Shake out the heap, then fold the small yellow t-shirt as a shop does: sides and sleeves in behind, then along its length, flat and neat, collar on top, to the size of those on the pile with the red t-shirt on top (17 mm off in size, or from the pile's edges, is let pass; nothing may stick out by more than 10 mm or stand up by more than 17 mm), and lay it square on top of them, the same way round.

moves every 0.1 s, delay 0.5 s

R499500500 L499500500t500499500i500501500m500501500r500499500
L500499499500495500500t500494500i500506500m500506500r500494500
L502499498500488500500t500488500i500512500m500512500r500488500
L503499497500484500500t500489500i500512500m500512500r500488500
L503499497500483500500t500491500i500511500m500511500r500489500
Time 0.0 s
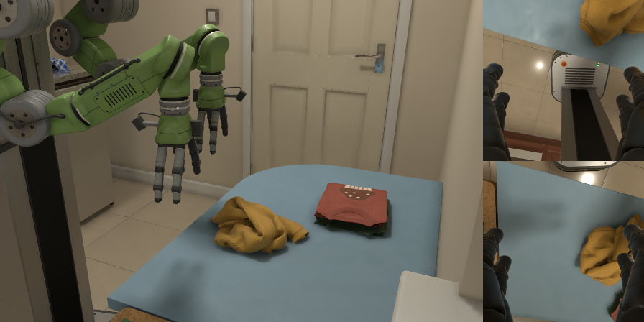C521 R465592461500600500518500598126t518426647i518574647m482574647r482426647e393557461 L479592531500600500482500402126t518574647i518426647m482426647r482574647e412555558

L503498497500482500500t500494500i500511500m500511500r500489500
L503498497500482500500t500495500i500511500m500511500r500489500
L503498496500482500500t500495500i500511500m500511500r500489500
L503498497500482500500t500493500i500511500m500511500r500489500
L503498497500483500500t500492500i500504500m500504500r500496500
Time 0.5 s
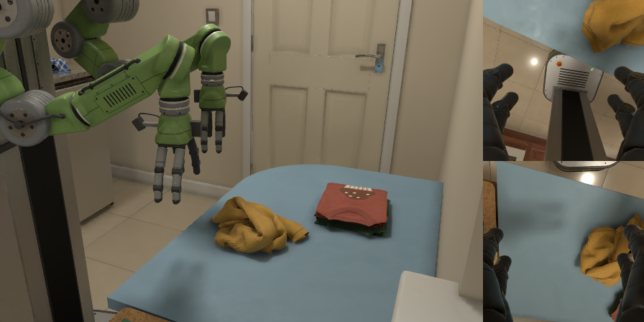C521 R465592461500600500518500598126t518426647i518574647m482574647r482426647e393557461 L480592530500600500499500400108t518562647i518438647m482438647r482562647e413556558

L503499497500483499500t500492500i500504500m500504500r500496500
L504499496500482499500t500492500i500502500m500502500r500498500
L503498497500482500500t500496500i500512499m500512499r500488499
L503498497500483500500t500501500i500502500m500502500r500498500
L503498497500483500500t500498500
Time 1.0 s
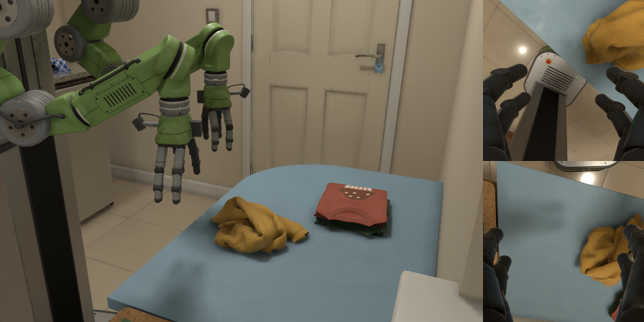C521 R465592461500600500518500598126t518426647i518574647m482574647r482426647e393557461 L482591528500600500532500405083t518553647i518454647m482454647r482546647e416556556

L503499496500482500500
L503499496500482500500
L503498497500483500500
L503498497499483499500i500499500m500499500r500501500
L503498497499482499500
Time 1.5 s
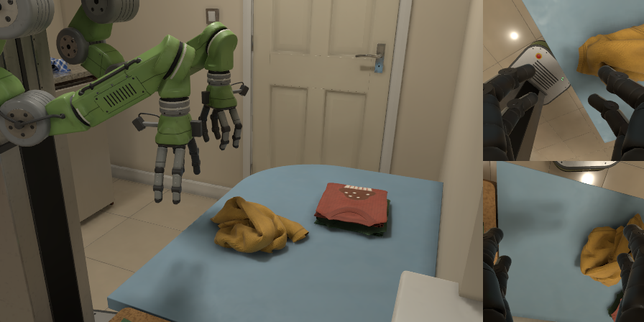C521 R465592461500600500518500598126t518426647i518574647m482574647r482426647e393557461 L484591526500600500563500422070t518546647i518460647m482460647r482540647e419556555

L503498497500482500500
L503499497500483500500
L503499497500483500500
L503498497500482500500
L503498497500482500500
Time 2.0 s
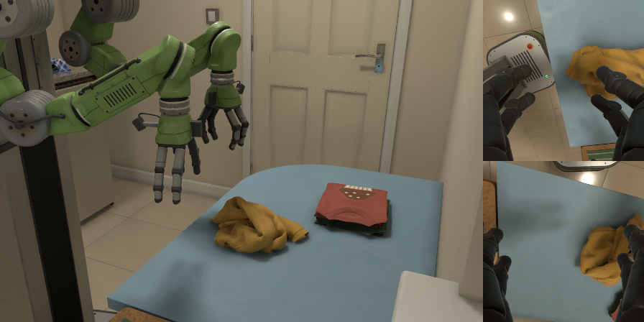C521 R465592461500600500518500598126t518426647i518574647m482574647r482426647e393557461 L487590524500600500585499447069t518543647i518458647m482458647r482542647e421556554

L502498497500487500500
L500499499500494500500
hold
hold
hold
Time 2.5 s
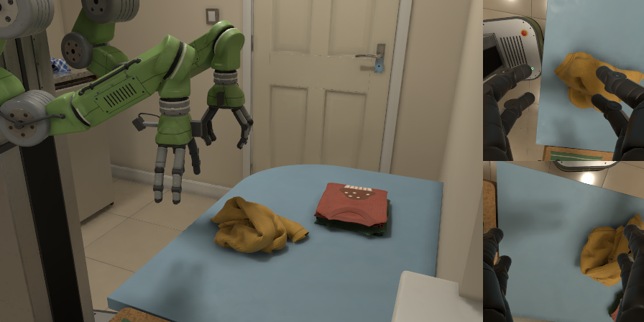C521 R465592461500600500518500598126t518426647i518574647m482574647r482426647e393557461 L488590522500600500596500474070t518543647i518457647m482457647r482543647e423555553

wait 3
L498499501
hold
hold
L500500500500501500500
L502503498500507500500t500494500i500506500m500506500r500494500
L504506497500514500500t500489500i500512500m500512500r500488500
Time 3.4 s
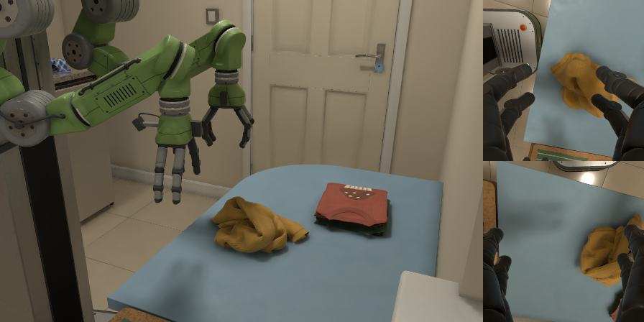C521 R465592461500600500518500598126t518426647i518574647m482574647r482426647e393557461 L489589522500600500598500482070t518543647i518457647m482457647r482543647e424555552

L504508497500517500500t500488500
L505509497500518499500t500499500i500502500m500502500r500498500
L505509497500518499500t500491498i500512497m500512497r500488497
L504508497500518500500t500497500i500503500m500503500r500497500
L504508497500518500500t500494499i500508499m500508499r500492499
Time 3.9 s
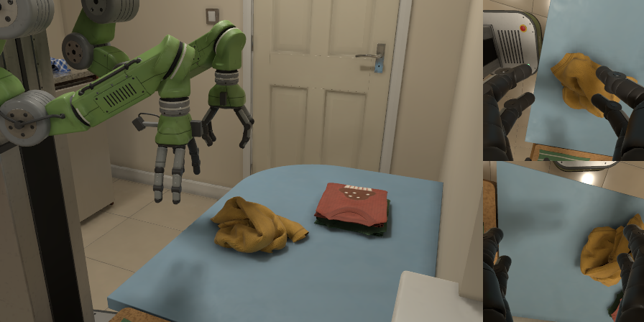C521 R465592461500600500518500598126t518426647i518574647m482574647r482426647e393557461 L489590522500600500598500478068t518542647i518458647m482458647r482542647e424555552

L505508497499518500500t500485496i500520494m500520494r500480494
L505508497499517499500t500499500i500500501m500500501r500500501
L505508497500517499500t500503501
L505508497500518499500i500489503m500489503r500511503
L504508497500518500500
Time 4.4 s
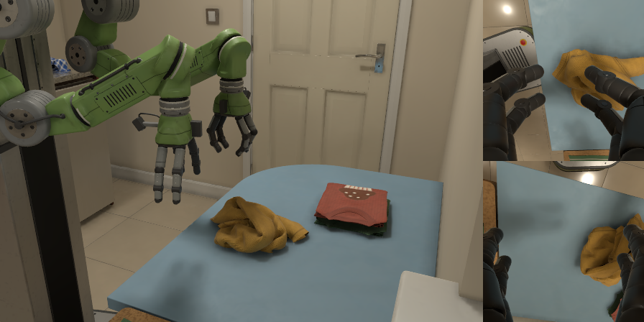C521 R465592461500600500518500598126t518426647i518574647m482574647r482426647e393557461 L492595520500600500584501445040t518528646i518472646m482472646r482528646e427557551

L504508497500517500500
L505508497500517500500
L505508497500518500500
L505508497499518499500
L504508497499518499500
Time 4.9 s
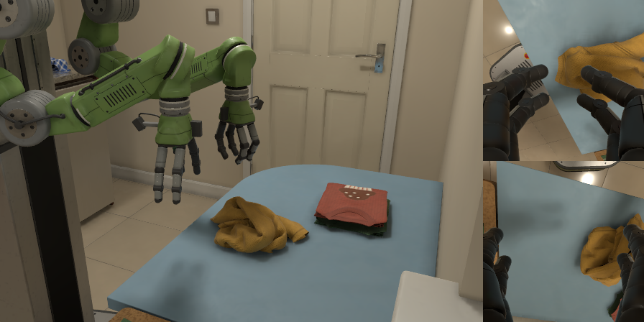C521 R465592461500600500518500598126t518426647i518574647m482574647r482426647e393557461 L496600518500600500562500421038t518527646i518473647m482473647r482527647e429558550

L505508498500518499500
L505508498500517500500
L504508497500517500500
L505508497500518499500
L505509497500518500500
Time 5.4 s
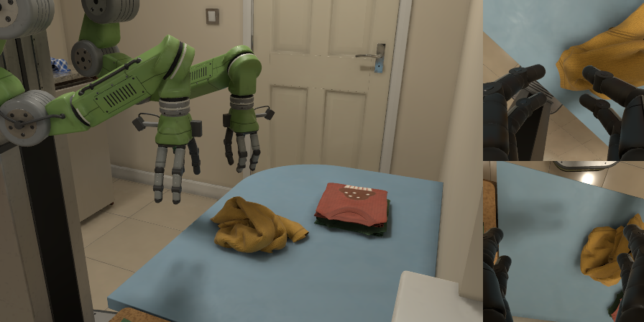C521 R465592461500600500518500598126t518426647i518574647m482574647r482426647e393557461 L499604516500600500533500406040t518528647i518472646m482472646r482528646e431559549

L505508497500517500500
L505507497499517500500
L505508497499518499500
L505508497500518499500
L504508497500518500500
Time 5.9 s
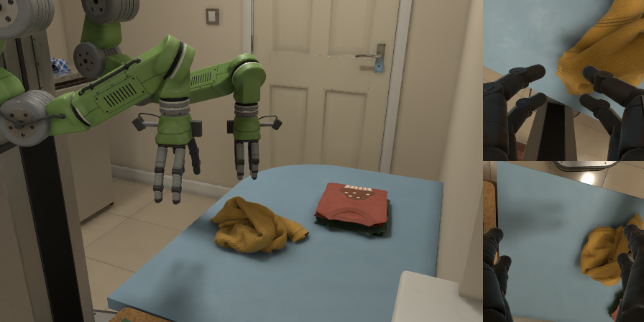C521 R465592461500600500518500598126t518426647i518574647m482574647r482426647e393557461 L502609515500600500501500400040t518528647i518472646m482472646r482528646e434559548

L504507497500516500500
L503505498500510500500
hold
hold
R499499501
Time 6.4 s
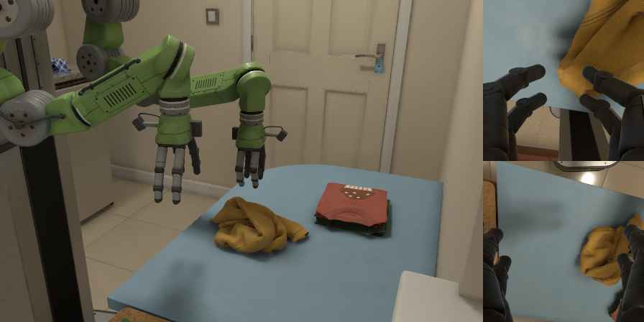C521 R465592461500600500518500598126t518426647i518574647m482574647r482426647e393557461 L505614513500600500469500405040t518528647i518472646m482472646r482528646e436559546

L499500501499500500500t500497500i500502500m500502500r500498500
L503503500494502503500t500495500i500505500m500505500r500495500
L507508499489504507500
L510510500486505509500t500495500i500505500m500505500r500495500
L511511500485506509500t500498499i500503499m500503499r500497499
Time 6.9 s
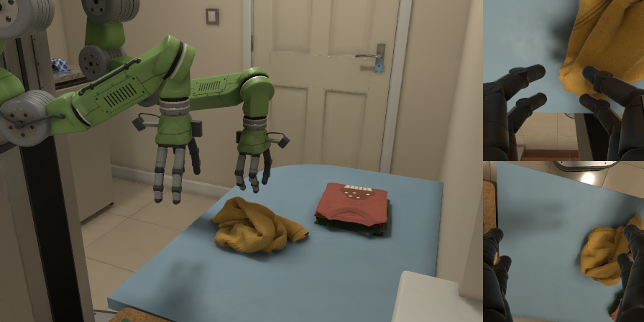C521 R465592461500600500518500598126t518426647i518574647m482574647r482426647e393557461 L506616512499600500457500410040t518528647i518472646m482472646r482528646e437559546

L510510499485506508500t500489496i500515495m500515495r500485495
L509510499486505508500t500498499i500503499m500503499r500497499
L509510499486505508500t500492497i500512496m500512496r500488496
L510510499486505508500t500505503i500494503m500494503r500506503
L509510499487505508500
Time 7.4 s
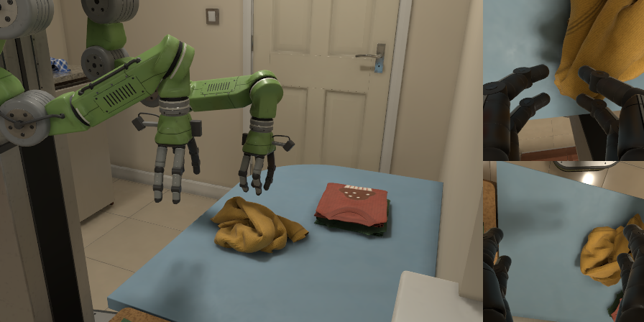C521 R465592461500600500518500598126t518426647i518574647m482574647r482426647e393557461 L508619512491599487454484413030t518523646i518477646m482477646r482523646e442560547

L509510499488505507500
L505509498491503505500
L499509496
L494510495499500500500
L493510494
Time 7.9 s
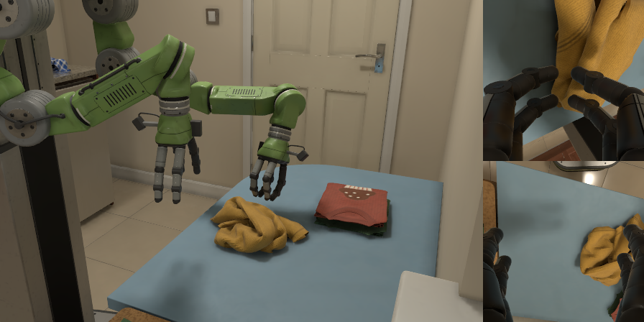C521 R465592461500600500518500598126t518426647i518574647m482574647r482426647e393557461 L514625510472588462450453427016t518517645i518485645m482485645r482515645e458558549

L493510494
L494510494
L495509495
L497507497
L497504498
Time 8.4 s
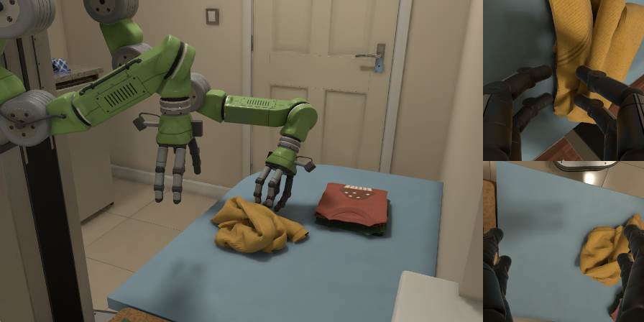C521 R465592461500600500518500598126t518426647i518574647m482574647r482426647e393557461 L515630508465582454450442435025t518521647i518480647m482480647r482520647e461566550

hold
hold
hold
hold
L498501499502500498500
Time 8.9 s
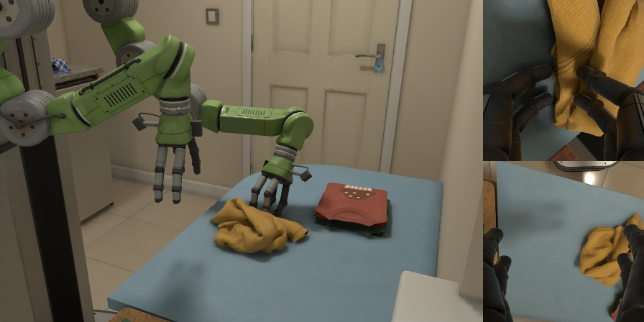C521 R465592461500600500518500598126t518426647i518574647m482574647r482426647e393557461 L513634506465582454450443435025t518521647i518480647m482480647r482520647e460572549

L497502497504500497500
L496502496505500496500
L496501496505500496500
L496502496505500496500
L497502496505500496500
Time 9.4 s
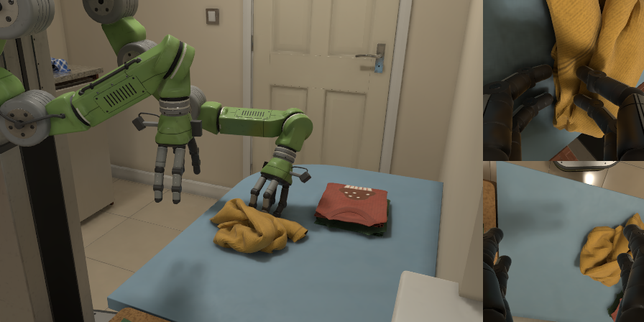C521 R465592461500600500518500598126t518426647i518574647m482574647r482426647e393557461 L513635505466583455450444434025t518521647i518480647m482480647r482520647e459573549

L498502498t500500499
hold
hold
Lt500498500i500502500m500502500r500497500
Lt500496500i500505500m500505500r500495500
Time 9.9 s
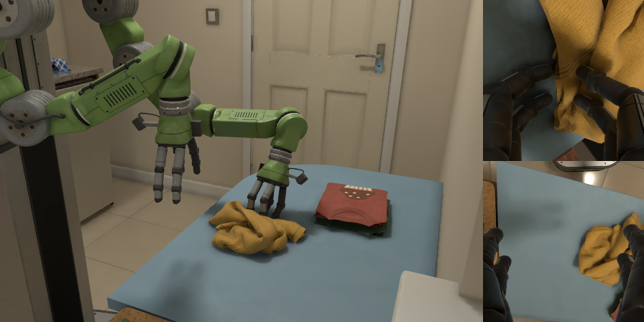C521 R465592461500600500518500598126t518426647i518574647m482574647r482426647e393557461 L511636503472589463446454429025t518521647i518480647m482480647r482520647e455575547

hold
Lt500496500i500504500m500504500r500495500
Lt500496500i500505500m500505500r500495500
Lr500495500
Lt500496500i500505500m500505500r500495500
Lt500496500i500505500m500505500r500495500
Lt500496500i500505500m500505500r500495500
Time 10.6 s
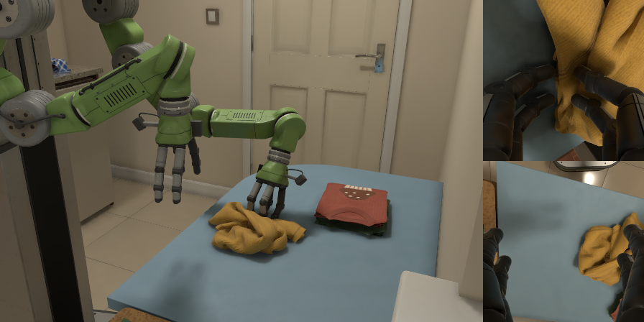C521 R465592461500600500518500598126t518426647i518574647m482574647r482426647e393557461 L511637503472589464446455429018t518517646i518484646m482484646r482517647e454575546

Lt500496500i500505500m500505500r500495500
Lt500496500i500505500m500505500r500494500
Lt500496500i500506499m500506499r500494499
Lt500495500i500506499m500507499r500492499
Lt500494499i500507499m500509498r500495498
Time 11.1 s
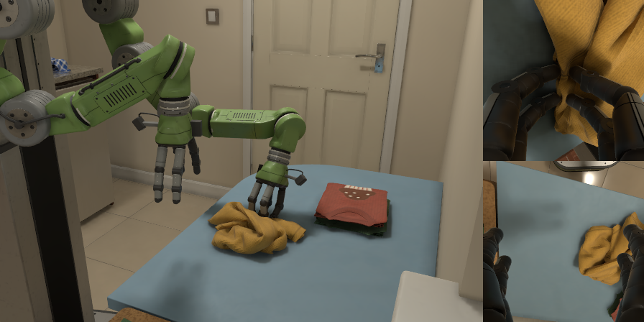C521 R465592461500600500518500598126t518426647i518574647m482574647r482426647e393557461 L511637503472589464446454429007t518512646i518489647m482490647r482510647e454575546

Lt500493497i500511496m500512495r500488495
Lt500482491i500526486m500527485r500472485
Lt500472484i500538474m500539474r500460473
Lt500470482i500540471m500541470r500457470
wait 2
L498494501500499500500r500458470
L498487502500498500500
L498484502500498499500
L498483501500498500500
L498484501500498500500
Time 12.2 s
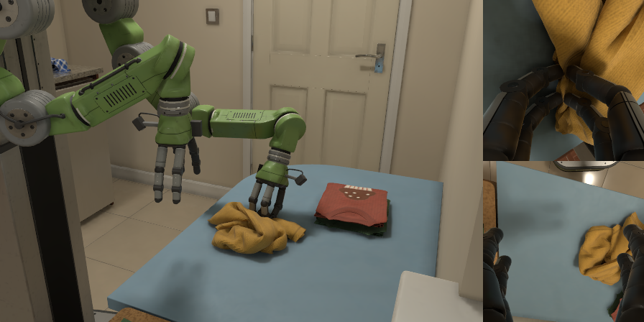C521 R465592461500600500518500598126t518426647i518574647m482574647r482426647e393557461 L511637503472589464446454429000t518509648i518493648m482492648r482507648e454575546

L498483502500497500500
L496478502500494500500
L495473503500490500500
L494470503500489499500
L493470503499489499500
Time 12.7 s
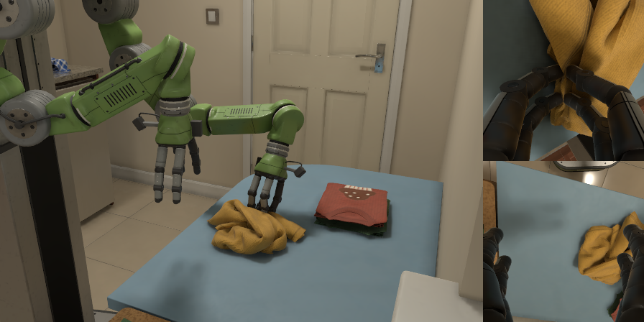C521 R465592461500600500518500598126t518426647i518574647m482574647r482426647e393557461 L511631504474589463448455427000t518509648i518493648m482492648r482507648e453576547

L493470503499489499500
L494470503499488499500
L494470502500488499500
L494470502499488499500
L494470502498487499500
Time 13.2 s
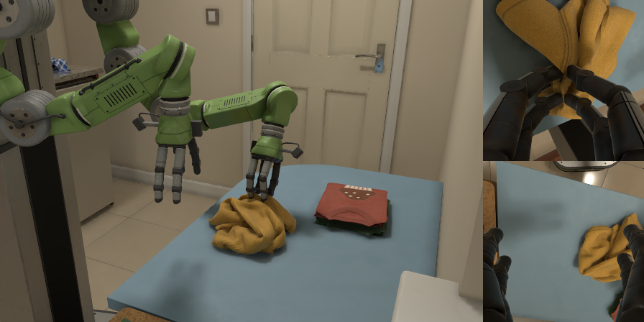C521 R465592461500600500518500598126t518426647i518574647m482574647r482426647e393557461 L509617505481589459459455420000t518509648i518493648m482493648r482507648e447577549

L494469502496485499500
L494468502495484499500
L493468501495483500500
L494467501496483499500
L494468501496484499500
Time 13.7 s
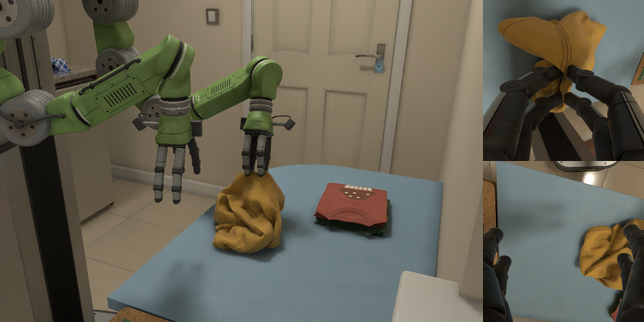C521 R465592461500600500518500598126t518426647i518574647m482574647r482426647e393557461 L506601506493589455476455414000t518509648i518493648m482493648r482507648e442577551

L494468501495484499500
L494468501495483499500
L494468501496483499500
L494468501496484499500
L494468501495484498500e497493499
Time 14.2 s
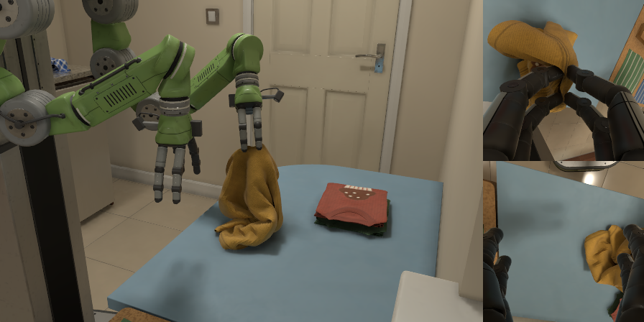C521 R465592461500600500518500598126t518426647i518574647m482574647r482426647e393557461 L504585506510585449501448414000t518509648i518493648m482493648r482507648e438578552

L493467500495483498500
L493467500495483499500
L494468501496483499500
L494468501496483499500
L494468500495484498500
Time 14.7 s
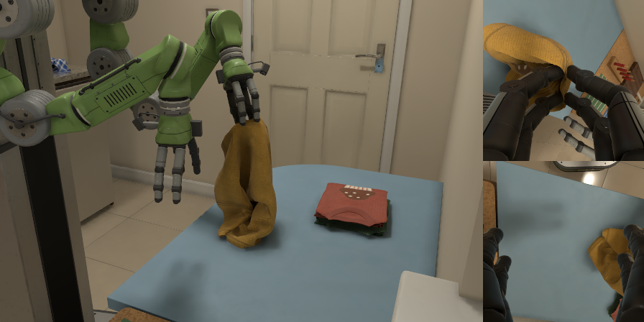C521 R465592461500600500518500598126t518426647i518574647m482574647r482426647e393557461 L502568507528580448525441423000t518509648i518493648m482493648r482507648e436576552

L494467500495484498500
L494467501496483498500
L494468501496483499500
L493468500495483499500
L494467500495483498500
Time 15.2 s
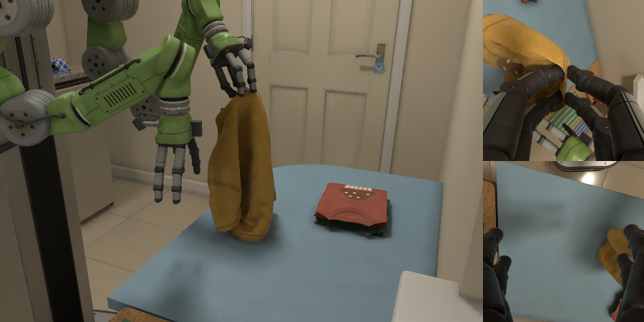C521 R465592461500600500518500598126t518426647i518574647m482574647r482426647e393557461 L499551507546575453545434440000t518509648i518493648m482493648r482507648e435570549

L494469500496484498500
L496481500497490499500
L498493500
L499499501
hold
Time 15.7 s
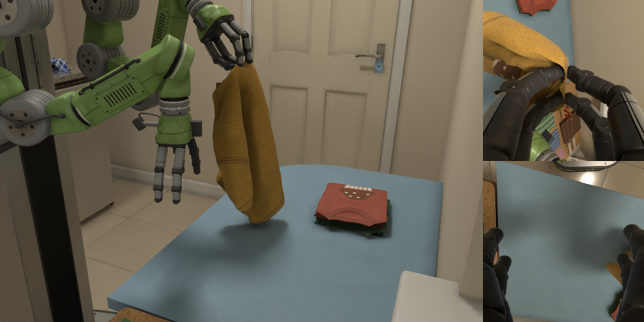C521 R465592461500600500518500598126t518426647i518574647m482574647r482426647e393557461 L498535507559571462558430459000t518509648i518493648m482493648r482507648e433561546

hold
hold
hold
hold
hold
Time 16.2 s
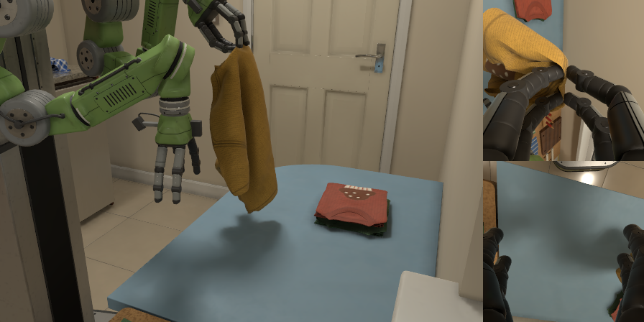C521 R465592461500600500518500598126t518426647i518574647m482574647r482426647e393557461 L496527507566569469562427471000t518509648i518493648m482493648r482507648e432555544

hold
hold
hold
hold
hold
